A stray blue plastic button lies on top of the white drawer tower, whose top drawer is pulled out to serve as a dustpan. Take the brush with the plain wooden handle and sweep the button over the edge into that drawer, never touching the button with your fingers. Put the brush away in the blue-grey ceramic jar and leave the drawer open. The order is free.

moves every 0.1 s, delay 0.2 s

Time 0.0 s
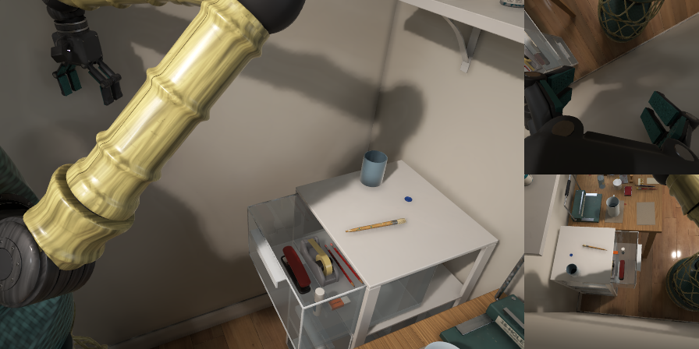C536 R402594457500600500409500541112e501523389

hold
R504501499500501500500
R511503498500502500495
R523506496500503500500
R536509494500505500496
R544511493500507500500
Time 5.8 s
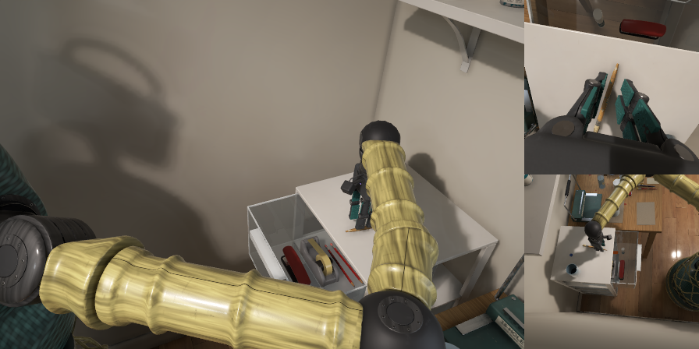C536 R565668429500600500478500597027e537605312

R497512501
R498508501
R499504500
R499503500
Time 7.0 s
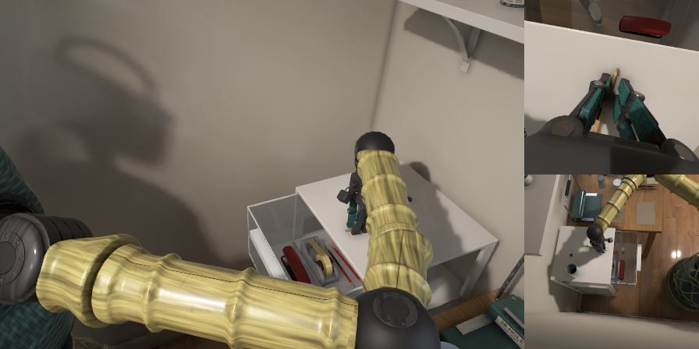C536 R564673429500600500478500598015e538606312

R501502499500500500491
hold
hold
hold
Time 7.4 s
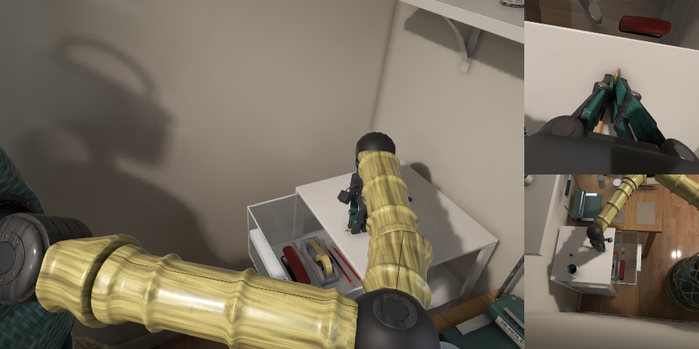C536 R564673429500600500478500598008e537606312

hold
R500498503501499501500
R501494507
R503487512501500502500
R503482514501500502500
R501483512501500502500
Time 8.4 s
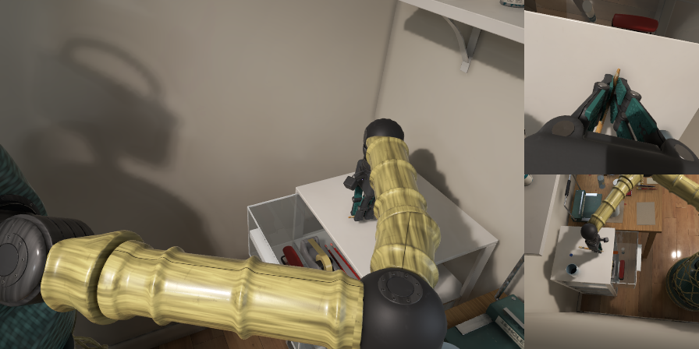C536 R567666435496600502478497597008e539600317

hold
hold
hold
R500501499
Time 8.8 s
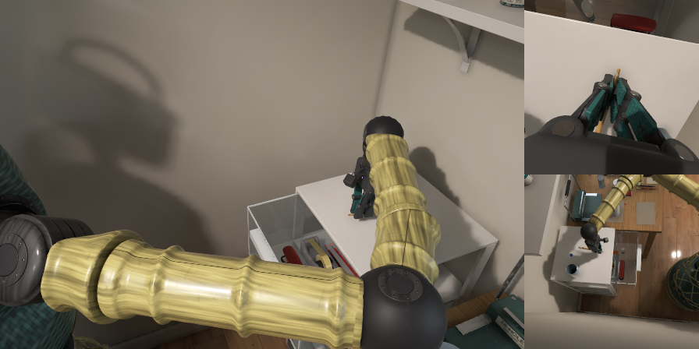C536 R566666435496600502478497597008e539600317

R502502499
hold
R501500499
R500500499
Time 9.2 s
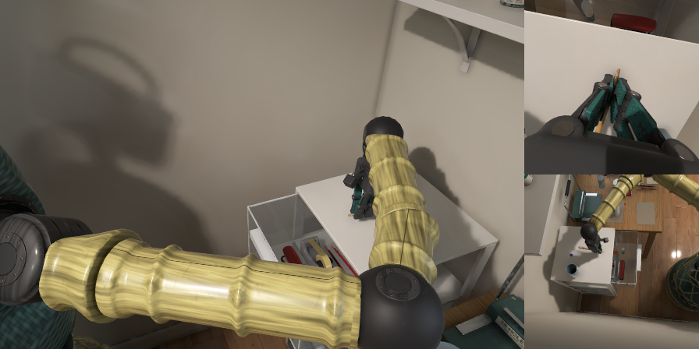C536 R566666435496600502478497597008e539600317

hold
hold
R501499506501500501500
R503498513503500503500
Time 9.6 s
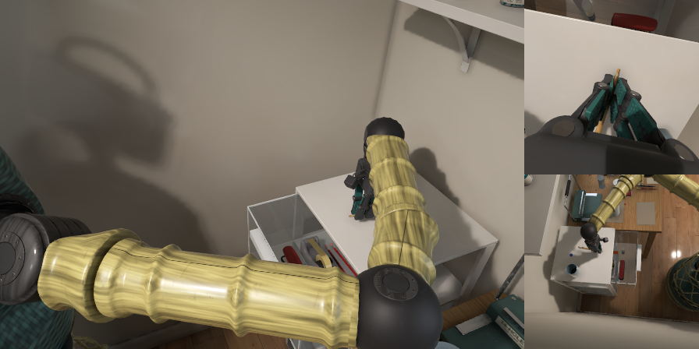C536 R567666435496600502478497597008e539601317

R506496525505500505500e503490518
R509496537508500507500e504486527
R510496543509500508500e505486535
R509496544509500509500
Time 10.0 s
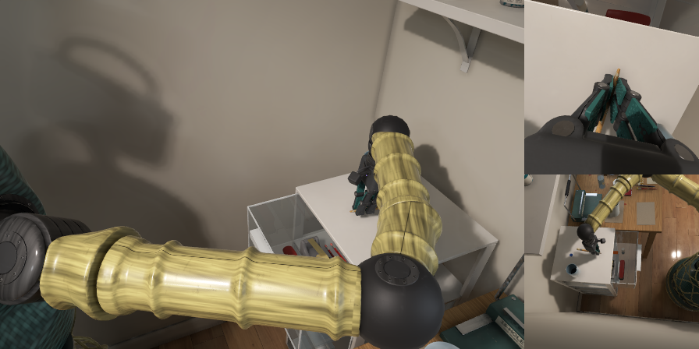C536 R569666441491599506478492597008e540598322

R506498535508500507500
R503500523506500504500
R501500512504500502500
hold
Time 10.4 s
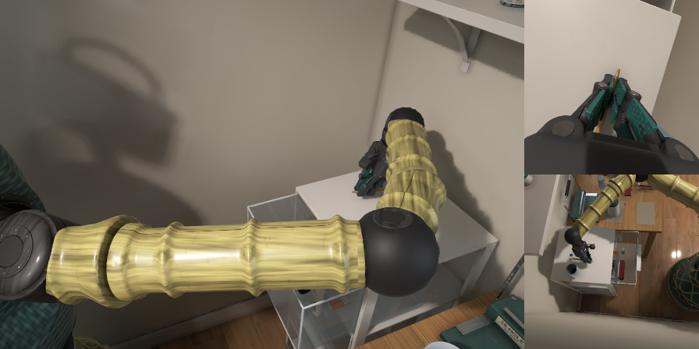C536 R573665458479596518479478595008e541592337

hold
hold
R500506497
R502511493
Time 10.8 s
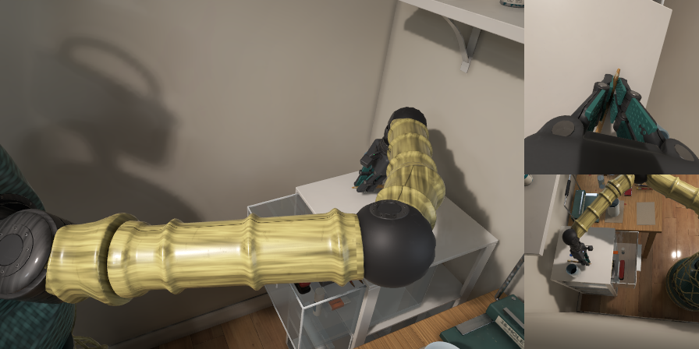C536 R574665461477595521480474595008e541592339

R505510486
R507505481500501500500
R508502483500505500500
R507501489499510500500
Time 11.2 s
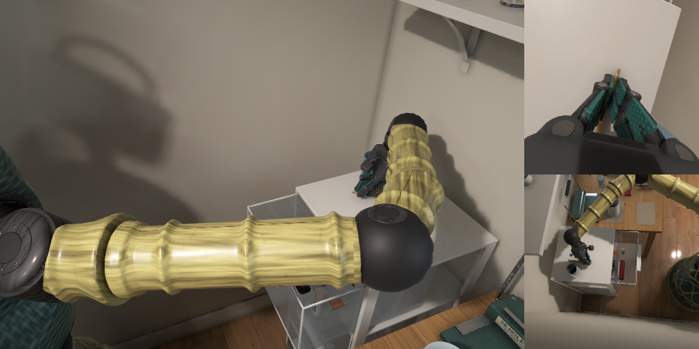C536 R575669458477595521480474595008e541594336

R505499497498515500500
R503498504498518500500
R503498506498519500500
R502498506498519500500
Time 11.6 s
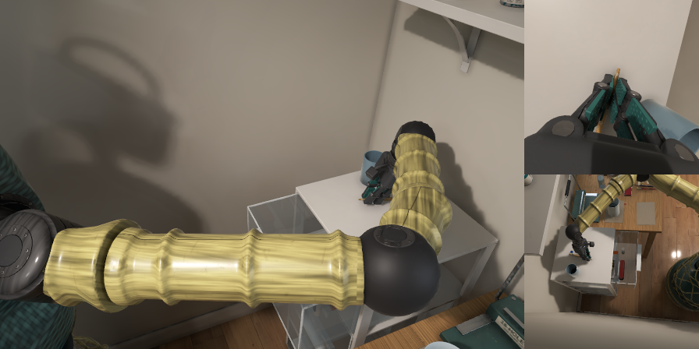C536 R578670453480595523493475597008e541596331

R502498505499519500500
R503498505499519500500
R504498504499519500500
R504499504499519501500
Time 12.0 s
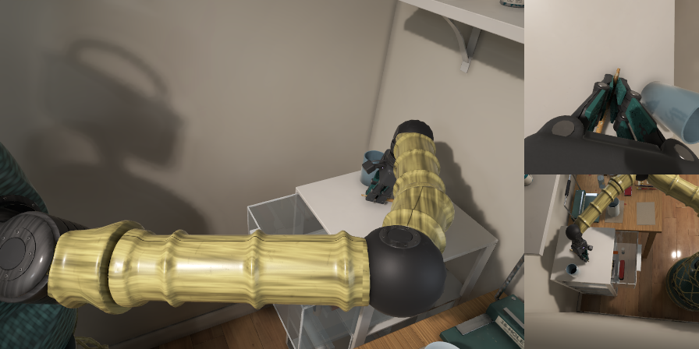C536 R581670455487596525521478595008e541595331

R505500503498519501500
R506500502498519500500
R506499502499519500500
R506500501499519501500
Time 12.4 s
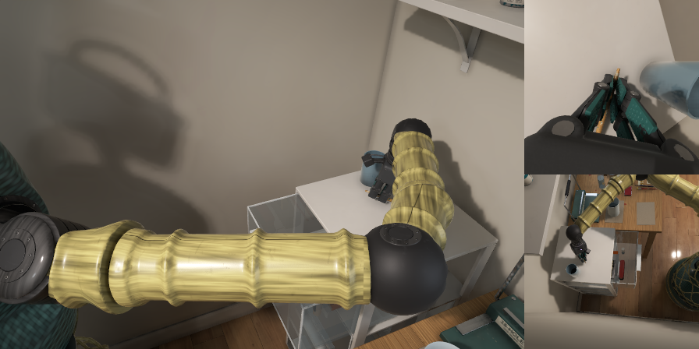C536 R584669456494596526551481584008e541593332

R506500500499519501500
R507501499499519501500
R508501498499519501500
R508501498500519501500
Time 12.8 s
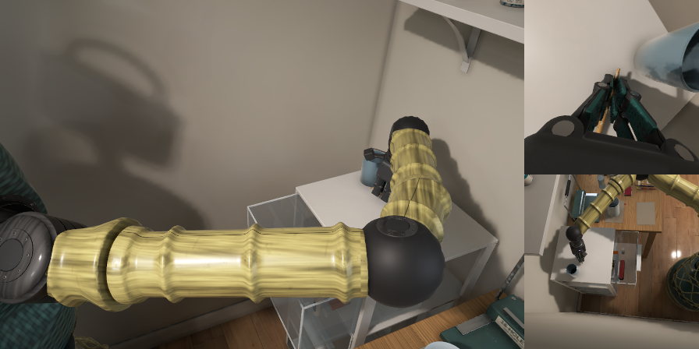C536 R587669457500597525574483566008e541592333

R508501498500519501500
R507501496500519502500
R504501495500518502500
R499500494500515502500
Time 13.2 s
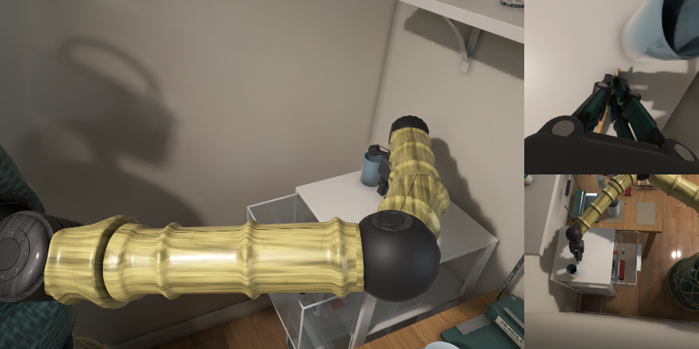C536 R590669456506597523590485542008e541591333

R489500492500510502500
R480500489500505502500
R473500489500501502500
R471500489500500503500
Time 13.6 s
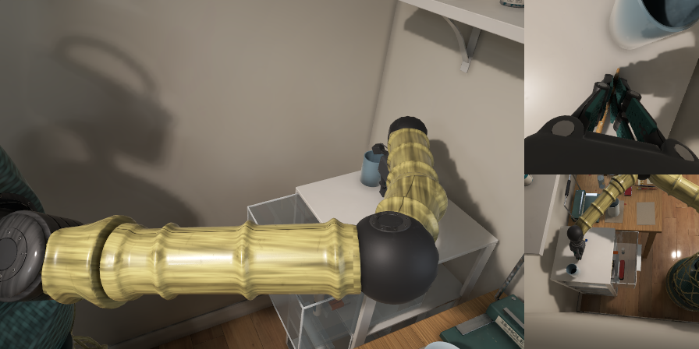C536 R589669454508597522596487524008e540592331

R470500490
R470499490500499503500
R469499490
R470500489500499503500
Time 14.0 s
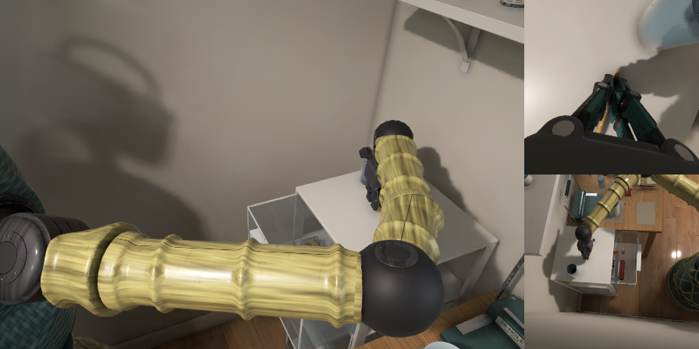C536 R578669449506598521597490522008e539596322

R471500489
R471499489500499502500
R471499489500499503500
R471500489499499503500
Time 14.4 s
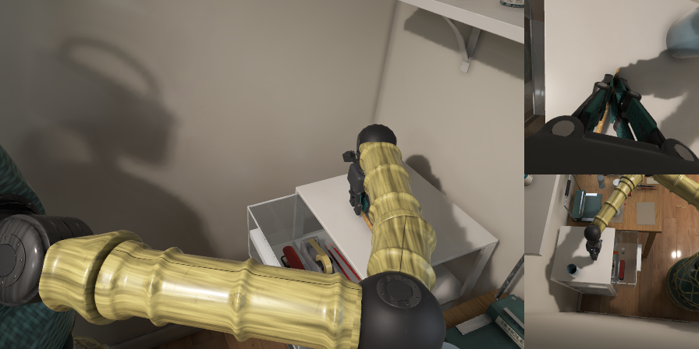C536 R565669444502598521597493523008e538602314

R472500490
R472499489499500502500
R472499489500500503500
R473499489500499503500
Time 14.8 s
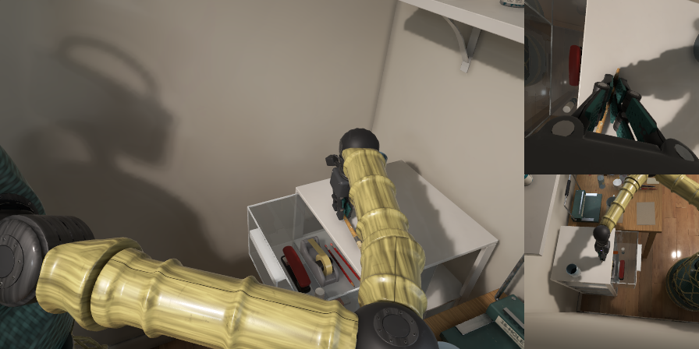C536 R552669439499598521597495524008e536609308

R474497490499499502500
R476492491499500502500
R482486494
R489484496
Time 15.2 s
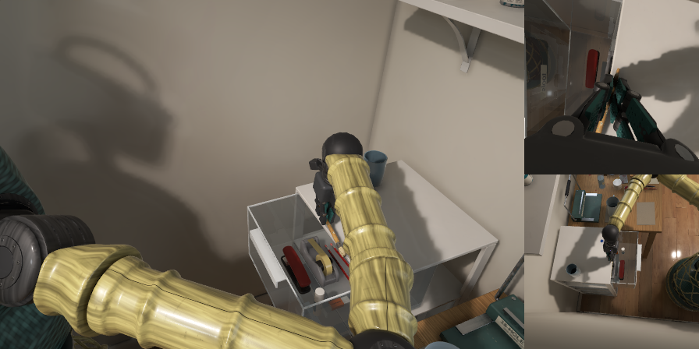C536 R539668434496598520597499525008e534616302

R496489499
hold
hold
hold
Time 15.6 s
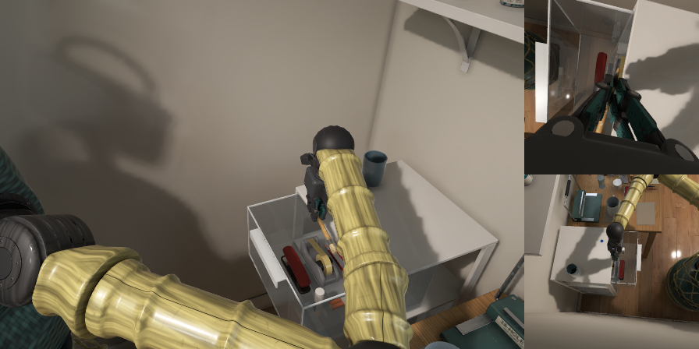C536 R535663433495598520597500525008e534617301

hold
hold
R498499501
R498498501
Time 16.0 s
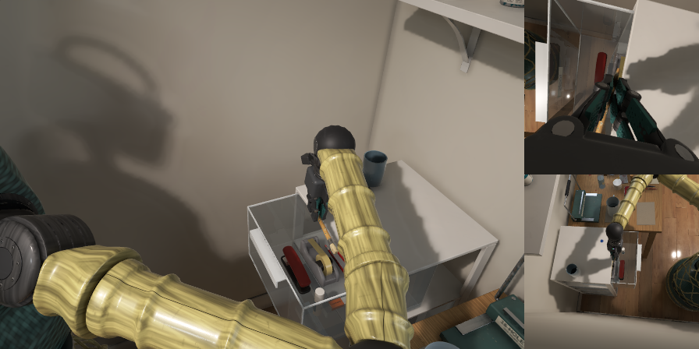C536 R536663433495598520597500525008e534617301

hold
hold
hold
R505497505502499501500
R512493511504499501500
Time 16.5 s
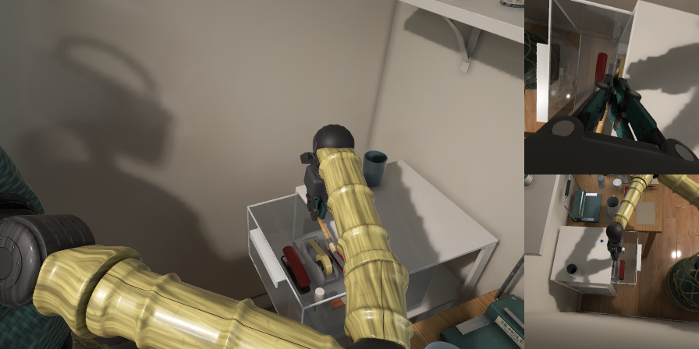C536 R535663433495598520597500525008e534616301

R521488519506498502500
R528485526509498503500
R534482530511497503500
R537480532512497503500
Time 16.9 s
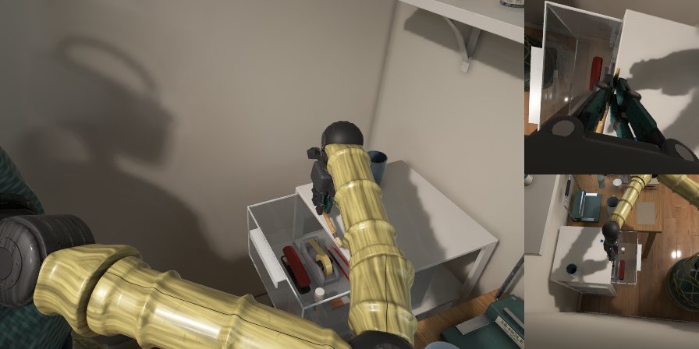C536 R542659439491596527596501527008e535611305

R538480532513497504500
R539480532513497504500
R539480531513498503500
R539480531513498503500
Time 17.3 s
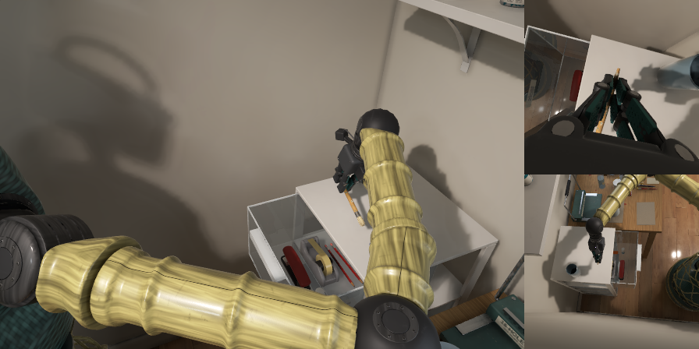C536 R559651453484589542595502532008e538602313

R537481530513497503500
R533483527511498503500
R525487520509499502500
R515491513506499501500
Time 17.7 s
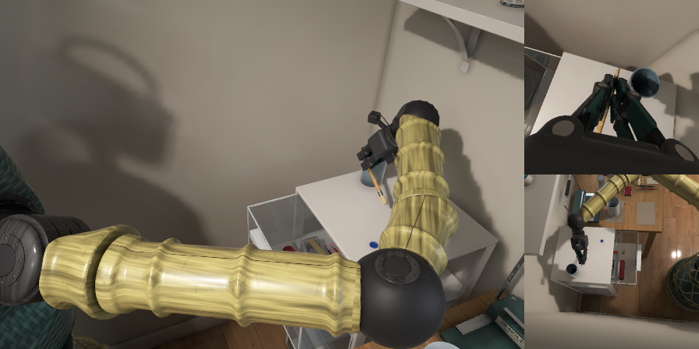C536 R574644464478580555593501536008e539595322

R506495506
hold
hold
R496499501
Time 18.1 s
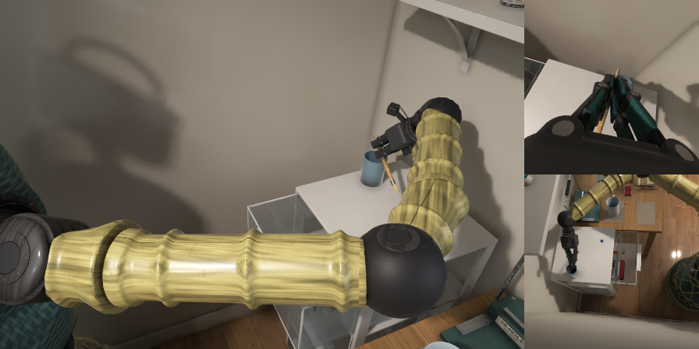C536 R583640470475574562593500537008e540592328

R496499501500500500500
hold
R497497501501501500500
R497495500503502501500
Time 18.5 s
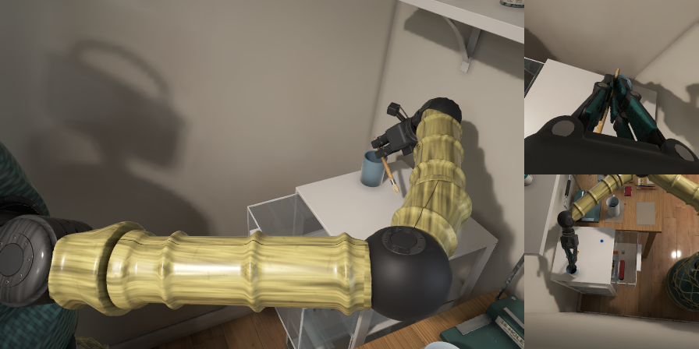C536 R583640470475574562593500537008e540591328

R497491499507504502500
R498487499511507503500
R498484498514509504500
R498482498515509504500
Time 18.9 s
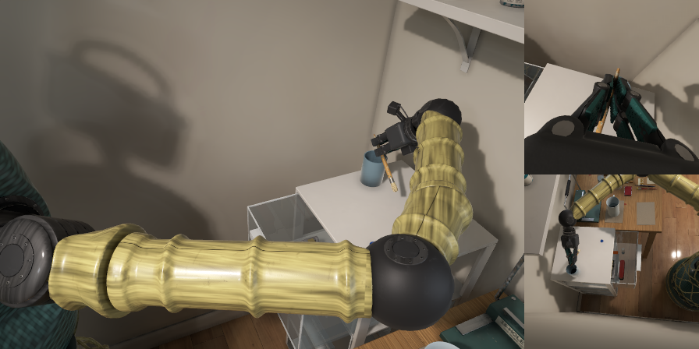C536 R582637470477569568594499533008e539595322

R499482498516509504500
R500483498515509504500
R499487498512508503500
R499491498509505502500
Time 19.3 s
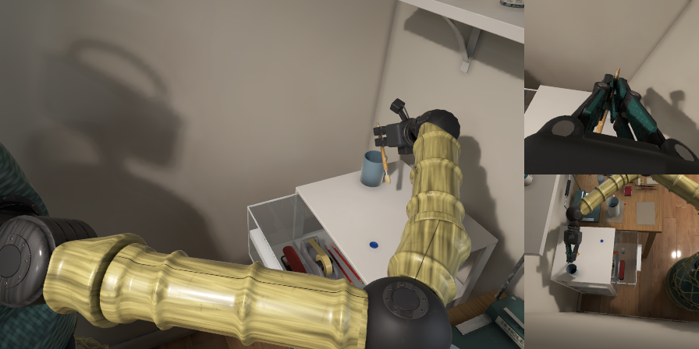C536 R582630470483553583598499521008e538602314

R499495499505503502500
R498498500502501501500
hold
R497500500
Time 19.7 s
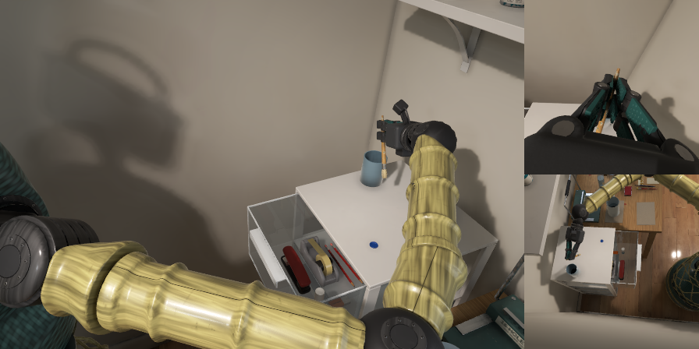C536 R582626469489540591599500512008e536608308

hold
hold
hold
R496500501
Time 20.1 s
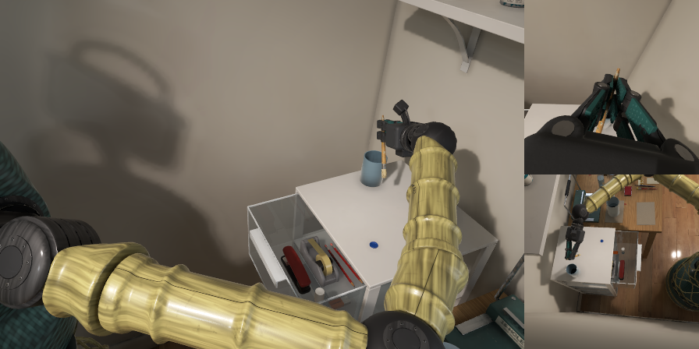C536 R582626469489540591599500512008e536608308

hold
hold
R497500500
hold
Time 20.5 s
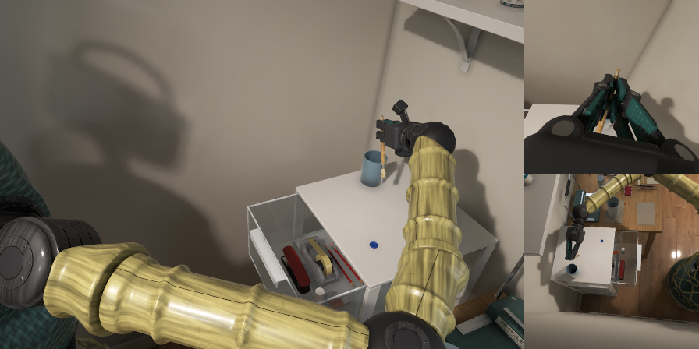C536 R582626469489540591599500512008e536608308

R498501500
R498504499497500499500
R497508497494499499500
R495514494490498498500
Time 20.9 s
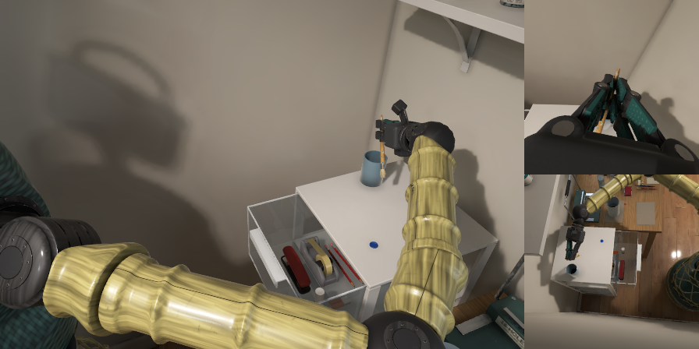C536 R582626469489541591599500512008e536608308

R495520491486498497500
R495524487483498497500
R495525485482498497500
R495526484482497496500
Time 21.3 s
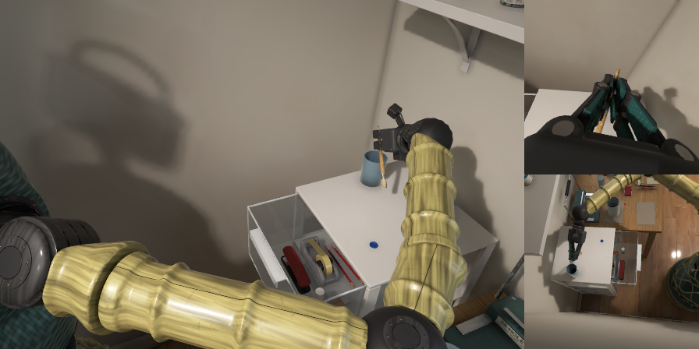C536 R580633466488555582599499515008e537607309

R495526483482497496500
R495528481481498496500
R496528481481498496500
R496528481481497497500
